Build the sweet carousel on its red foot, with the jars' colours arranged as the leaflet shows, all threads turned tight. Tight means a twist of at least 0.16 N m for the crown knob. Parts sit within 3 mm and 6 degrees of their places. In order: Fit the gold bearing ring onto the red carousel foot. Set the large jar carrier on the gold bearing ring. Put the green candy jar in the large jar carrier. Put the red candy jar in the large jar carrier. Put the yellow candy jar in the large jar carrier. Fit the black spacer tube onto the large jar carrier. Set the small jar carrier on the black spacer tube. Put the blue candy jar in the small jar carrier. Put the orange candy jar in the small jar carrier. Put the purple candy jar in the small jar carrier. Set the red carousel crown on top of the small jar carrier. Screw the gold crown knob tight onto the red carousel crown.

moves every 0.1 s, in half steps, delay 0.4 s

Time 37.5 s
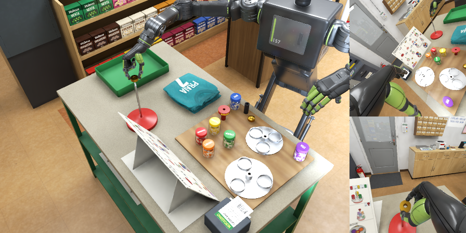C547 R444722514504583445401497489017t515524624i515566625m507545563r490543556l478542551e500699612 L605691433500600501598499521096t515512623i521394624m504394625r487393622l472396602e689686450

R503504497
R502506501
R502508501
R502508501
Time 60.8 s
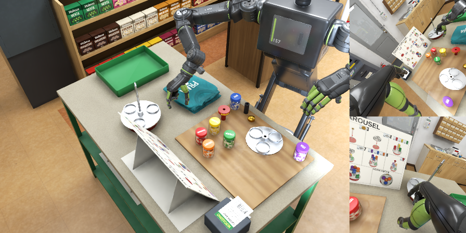C547 R495757504505596471406494466041t515508624i515585625m506544574r490540566l479539560e500711600 L605691433500600501598499521096t515512623i521394624m504394625r487393622l472396602e689686450

R588494444513484505500
R588494444511484504500
R589494442511484504500
R588496444514484503500
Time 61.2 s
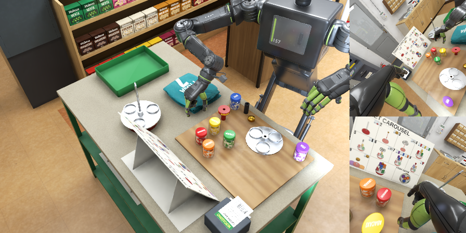C547 R514757491504598481411495454041t515508624i515585625m506544574r490540566l479539560e502714579 L605691433500600501598499521096t515512623i521394624m504394625r487393622l472396602e689686450

R585496447514484503500
R577496451511484504500
R559502463507488503500e536482441
R533510481504494501500e519482467
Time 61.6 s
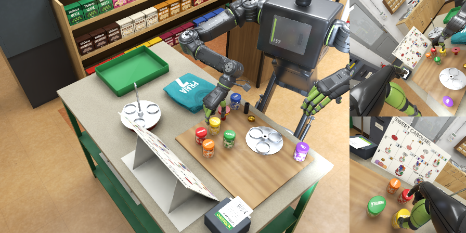C547 R533756478502600491418497443041t515508624i515585625m506544574r490540566l479539560e509714557 L606691433500600501598499521096t515512623i521394624m504394625r487393622l472396602e689686450

R513512494e508490486
R501504503500498500500
R499500504
hold
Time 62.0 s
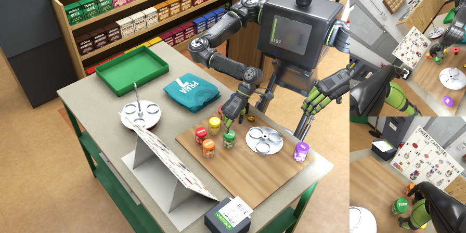C547 R548757469500600500424500435041t515508624i515585625m506544574r490540566l479539560e517711544 L606691433500600501598499521096t515512623i521394624m504394625r487393622l472396602e689686450

hold
hold
hold
hold
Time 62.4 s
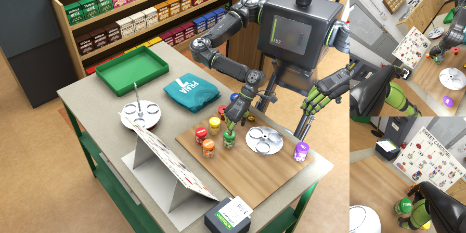C547 R549758468500600500425500434041t515508624i515585625m506544574r490540566l479539560e517710543 L605691433500600501598499520096t515512623i521394624m504394625r487393622l472396602e689686450

R497498503
hold
hold
hold
R492500503
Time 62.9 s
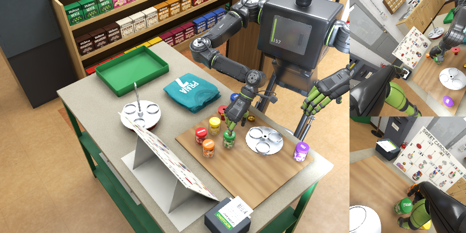C547 R549758468500600500425500434041t515508624i515585625m506544574r490540566l479539560e517710544 L606691433500600501598499521096t515512623i521394624m504394625r487393622l472396602e689686450

R483504504
R474510507
R469516507
R478522507
R492526505t500505500i500495500
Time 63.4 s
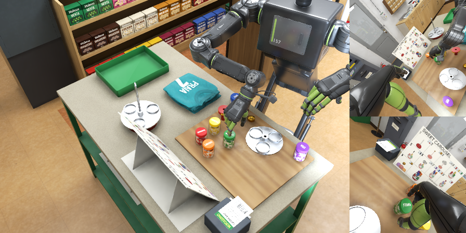C547 R548758468500600500425500434041t515508624i515585625m506544574r490540566l479539560e517710544 L606691433500600501598499521096t515512623i521394624m504394625r487393622l472396602e689686450

R499524502
R499518502t500505500i500495500
R499510502t500504500i500495500
Ri500495500
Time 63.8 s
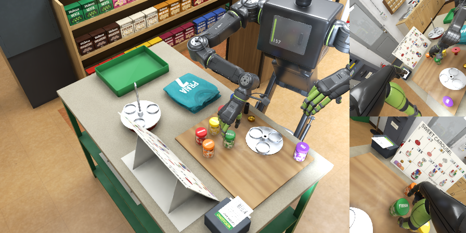C547 R543763469500600500425500434041t515508624i515585625m506544574r490540566l479539560e515712548 L605691433500600501598499520096t515512623i521394624m504394625r487393622l472396602e689686450

Rt500503500i500495500
Rt500504500i500495500
Rt500504500i500501500
Rt500502500i501497500
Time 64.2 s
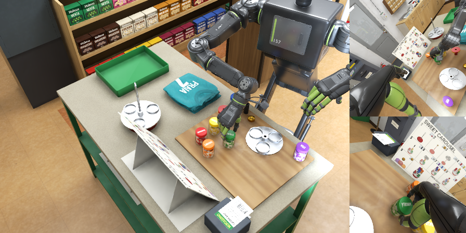C547 R543767469500600500425500434032t515514624i515578625m506544574r490540566l479539560e515714548 L606691433500600501598499521096t515512623i521394624m504394625r487393622l472396602e689686450

Rt500507499i501491499m500500498r500500498l500500498
Rt501512498i502485497m500500497r500500497
R501496503t501513498i502485497m500500497l501500497
R501484503t501515498i502484497m500500497r500500497l501501497
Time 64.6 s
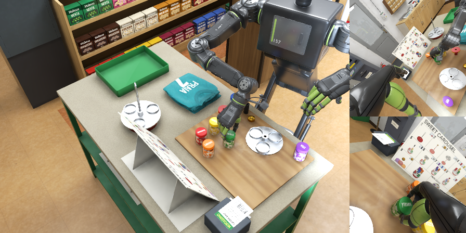C547 R543767469500600500425500434029t515516624i515577625m506544574r490540566l479539560e515713548 L606691433500600501598499521096t515512623i521394624m504394625r487393622l472396602e689686450

R501468503m500500497r500500497
R499442504i501486497m500500497l500500498
R498418506m500500497r500500497l500500498
R492402510e489456500
R483402517500502500500m500500497r500501497l500501498e486460508
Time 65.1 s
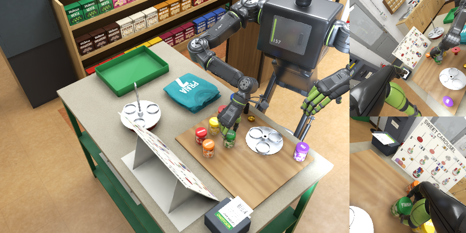C547 R543765469500600500425500434027t515517624i516574625m506544570r490540562l479540556e515712547 L605691433500600501598499521096t515512623i521394624m504394625r487393622l472396602e689686450

R462416532500504500500
R443436548500504500500m500500497r500501498l500501498
R427464562500504500500
R419488565500506500500
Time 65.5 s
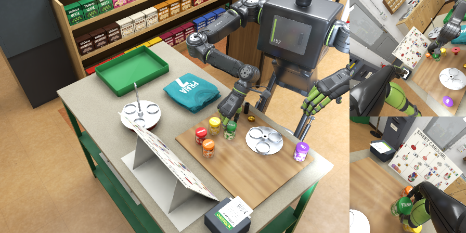C547 R541747470500600500425500434027t515517624i515574625m506544567r490540559l479540554e512703548 L606691433500600501598499521096t515512623i521394624m504394625r487393622l472396602e689686450

R418500567500506500500m500501499r500501499l500501499
R418506567500506500500
R418508567500506500500
R419508565500506500500t502515497r500502499
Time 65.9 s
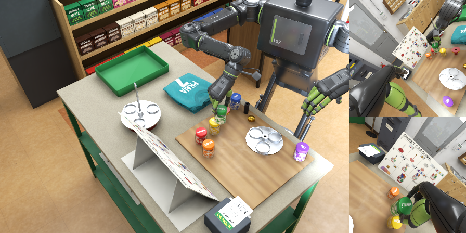C547 R530736479500600500423500436027t515517624i515574625m506544564r490541557l478541552e506699558 L606691433500600501598499521096t515512623i521394624m504394625r487393622l472396602e689686450

R418506567500506500500
R420506568500504500500
R418506567500506500500
R419506565500506500500
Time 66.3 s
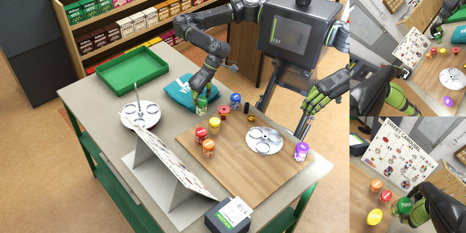C547 R510738495500600500420500440028t515517624i515574625m506545563r490542556l478542551e498699583 L605691433500600501598499521096t515512623i521394624m504394625r487393622l472396602e689686450

R419506565500506500500
R421508566500506500500
R421506566499506502500
R419506565499506502500
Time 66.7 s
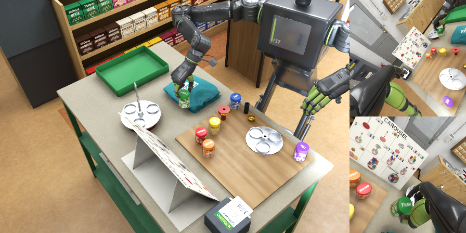C547 R491740509500600500417500444028t516517624i515574625m506545563r490543555l478542551e498698601 L605691433500600501598499521096t515512623i521394624m504394625r487393622l472396602e689686450

R415506559500506500500
R410506549500506500500
R407506524500506500500
R404504499499508502500
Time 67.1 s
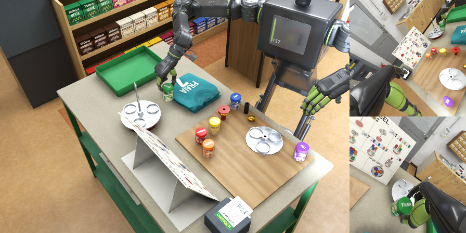C547 R473742523500600500415500448028t516517624i515574625m506545563r490543555l478542551e501697615 L605691433500600501598499521096t515512623i521394624m504394625r487393622l472396602e689686450

R409502469499506502500
R414504451499506502500
R427516450499506502500
R445528459
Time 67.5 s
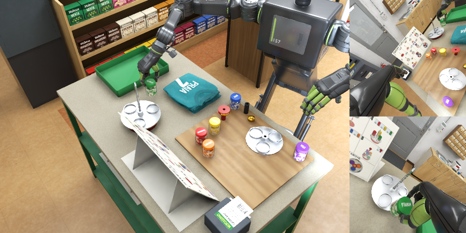C547 R453744531501600500413501452028t516517624i515574625m506545563r490543555l478542551e500698614 L605691434500600501598499521096t515512623i521394624m504394625r487393622l472396602e689686450

R473530476501502503500
R493526491
R501512498t500515498
hold
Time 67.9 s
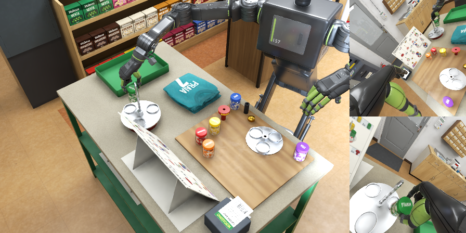C547 R434748522501600500411501455028t516517624i515574625m506545563r490543555l478542551e498701597 L605691433500600501598499521096t515512623i521394624m504394625r487393622l472396602e689686450

R504498500
hold
hold
R500498500498500499500
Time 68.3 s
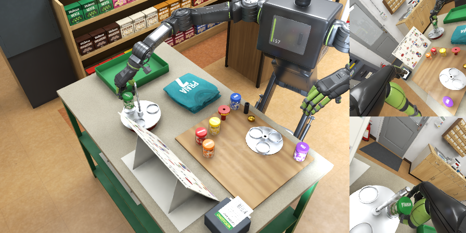C547 R432753520500600500410500456028t516517624i515574625m506545563r490543555l478542551e498702594 L605691433500600501598499521096t515512623i521394624m504394625r487393622l472396602e689686450

R499500497
R499504497
R501506498501500498500
R500508500
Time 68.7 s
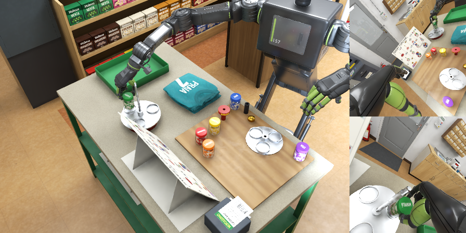C547 R432753520500600500410500456028t516517624i515574625m506545563r490543555l478542551e498702594 L605691433500600501598499521096t515512623i521394624m504394625r487393622l472396602e689686450

R502506501
R502506501
R501506503
R502506501
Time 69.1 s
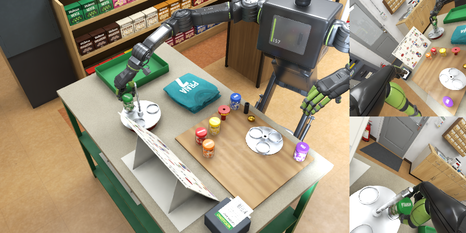C547 R431755519501600500410501456028t516517624i515574625m506545563r490543555l478542551e498703593 L605691433500600501598499521096t515512623i521394624m504394625r487393622l472396602e689686450

R502506501t500512498i501489498
R504504501t500504500i500496500
Rt500499500i500501500
R502500501t500497500i500503500
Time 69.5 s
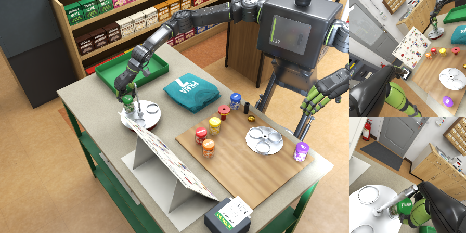C547 R431757519501600500410501456028t516517624i515574625m506545563r490543555l478542551e498704592 L605691433500600501598499521096t515512623i521394624m504394625r487393622l472396602e689686450

R502500501t500495500i500505500
Rt500492500i500508500m500499505r500498504l501498504
Rt500495500i500506500m500499506l500499503
Rt500498500m500500507r500498507l501498506
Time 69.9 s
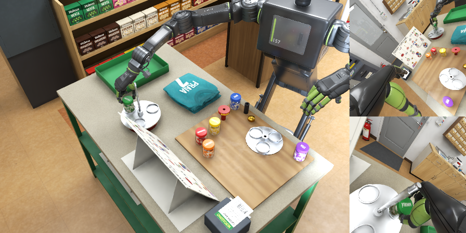C547 R431758519501600500410501456030t515516625i515576625m506545563r490543555l478542551e498704592 L605691433500600501598499521096t515512623i521394624m504394625r487393622l472396602e689686450

Rm500500506
Rm500500505r500500502l500500503
R504496501r500500502l500500502
Rm500500502r500500502l500500502
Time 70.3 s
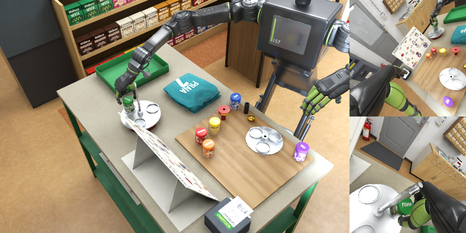C547 R431758519501600500410501456040t515509625i515583625m506544568r490541559l478540554e498704592 L605691433500600501598499521096t515512623i521394624m504394625r487393622l472396602e689686450

Rr500499503
Rr500500502
Rr500500501
R502490501
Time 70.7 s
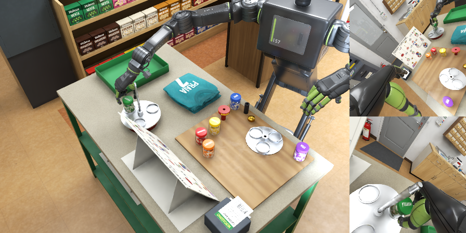C547 R431758519501600500410501456039t515510625i515584625m506544574r490541565l478539559e498704592 L605691433500600501598499521096t515512623i521394624m504394625r487393622l472396602e689686450

R502478501
R514462508t500499500i500502500
R534448522497504501500
R558454538496506500500
R580480548496508499500t500499500
R594500545497510497500
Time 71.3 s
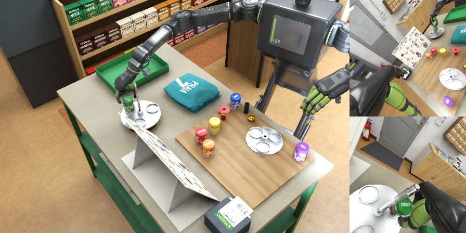C547 R432755519501600500410501456039t515510625i515584625m506544574r490540566l478540559e498703594 L605691433500600501598499521096t515512623i521394624m504394625r487393622l472396602e689686450

R604506532495510496500
R604506504495510496500
R599506472494510498500
R592508446496510499500e490508460
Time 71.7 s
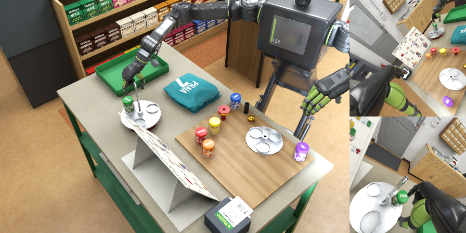C547 R445749527501600497408499460041t515509625i515585625m506544574r490540566l478540559e500700611 L605691434500600501598499521096t515512623i521394624m504394625r487393622l472396602e689686450

R581508429497510497500
R575506422497510497500
R578508421497508497500
R577506425494508498500
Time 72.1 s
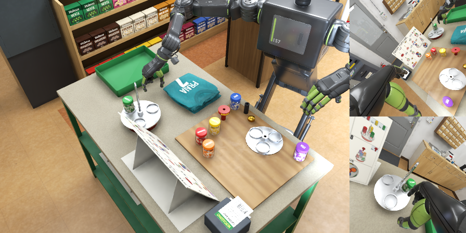C547 R467750526501600493405499468042t515508625i515585625m506544574r490540566l478540559e500701612 L605691433500600501598499521096t515512623i521394624m504394625r487393622l472396602e689686450

R577506425494510498500
R575506424496510499500
R573506423496508499500
R575506424496508499500
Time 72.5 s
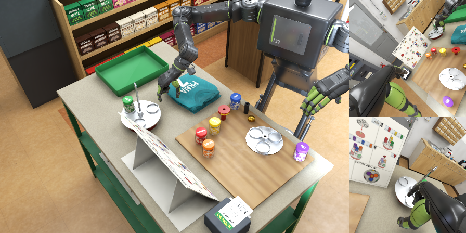C547 R484752508502599490403500475042t515508625i515585625m506544574r490540566l478540559e498705594 L605691433500600501598499520096t515512623i521394624m504394625r487393622l472396602e689686450

R572506425496510500500
R571504427494508500500
R567504432494508498500e535494415
R552508449496506499500e527484435
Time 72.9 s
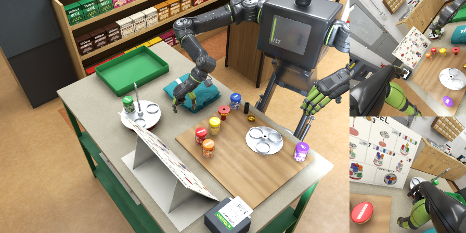C547 R498753493503599487402500481042t515508625i515585625m506544574r490540566l478540559e500708579 L605691433500600501598499521096t515512623i521394624m504394625r487393622l472396602e689686450

R530516473e519498462
R512516492
R502506501
hold
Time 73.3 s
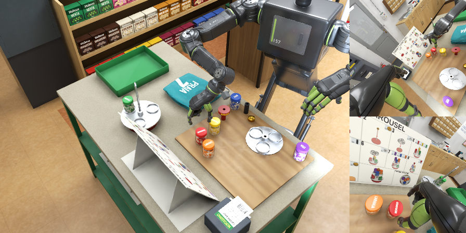C547 R516755475502599483401500488042t515508625i515585625m506544574r490540566l478540559e509709555 L606691433500600501598499521096t515512623i521394624m504394625r487393622l472396602e689686450

hold
hold
hold
hold
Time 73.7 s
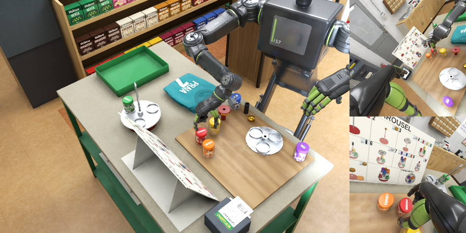C547 R518758472502598483401500489042t515508625i515585625m506544574r490540566l478540559e510710554 L605691433500600501598499521096t515512623i521394624m504394625r487393622l472396602e689686450

R497500503
hold
R499498504500502500500
hold
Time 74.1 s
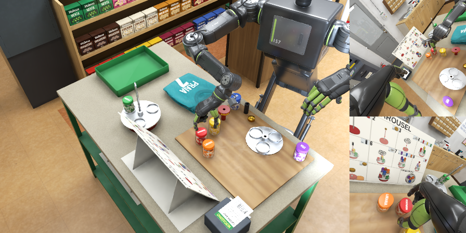C547 R518758472502598483401500489042t515508625i515585625m506544574r490540566l478540559e510710554 L606691433500600501598499521096t515512623i521394624m504394625r487393622l472396602e689686450

hold
R490504509
R480510514
R477522515
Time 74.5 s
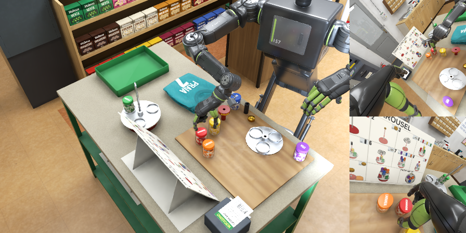C547 R518758472502599483401500489042t515508625i515585625m506544574r490540566l478540559e510710554 L606691433500600501598499521096t515512623i521394624m504394625r487393622l472396602e689686450

R485530511t500504500i500495500
R493530508
R499524504i500495500
R499514502t500503500i500495500
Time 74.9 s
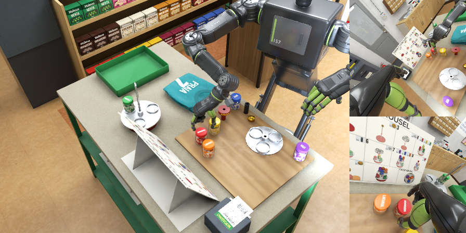C547 R514761474502599483401500489042t515508625i515585625m506544574r490540566l478540559e509711556 L606691433500600501598499521096t515512623i521394624m504394625r487393622l472396602e689686450

Rt500503500i500495500
Rt500503500i500495500
Rt500504500i500495500
Rt500504500i500501500
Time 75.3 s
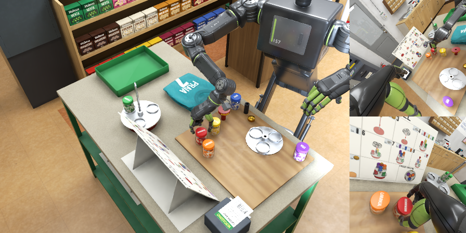C547 R513767475502599483401500489035t515512625i515580625m506544574r490540566l478540559e509713557 L606691433500600501598499520096t515512623i521394624m504394625r487393622l472396602e689686450

Rt499500500
R501498503t500504499i500494499
Rt500510498i501487498m500500497r500500497l501500498
R501496503t501514498i502484498
